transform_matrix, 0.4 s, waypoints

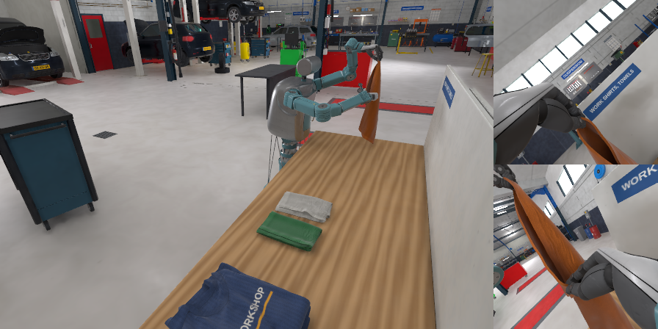R 535 12 1159, -46 84 -30, 88 48 2, 0, tips 15 39 125, 21 48 125, 3 46 125. L 564 75 1394, 62 -14 -77, -75 17 -64, 0, tips 16 -41 125, 22 -49 125, 8 -50 125. Base. Camera 707 -2044 1623, -43 78 -45, 88 47 -3
right matrix: -0.160 0.876 -0.456 0.535 0.251 0.483 0.839 0.012 0.955 0.020 -0.297 1.159; gripper: 0.000; thumb: 0.015 0.039 0.125; index: 0.021 0.048 0.125; middle: 0.003 0.046 0.125
left matrix: -0.218 -0.751 0.623 0.564 -0.976 0.167 -0.140 0.075 0.001 -0.639 -0.769 1.394; gripper: 0.000; thumb: 0.016 -0.041 0.125; index: 0.022 -0.049 0.125; middle: 0.008 -0.050 0.125
base: 0.000 0.000 0.000

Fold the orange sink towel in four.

right matrix: -0.301 0.902 -0.309 0.526 0.397 0.413 0.819 -0.037 0.867 0.124 -0.483 1.185; thumb: 0.020 0.078 0.104; index: 0.018 0.023 0.111; middle: 0.006 0.034 0.117
left matrix: -0.037 -0.799 0.600 0.559 -0.999 0.024 -0.029 0.082 0.009 -0.601 -0.799 1.385; thumb: 0.021 -0.082 0.103; index: 0.018 -0.023 0.111; middle: 0.005 -0.039 0.119
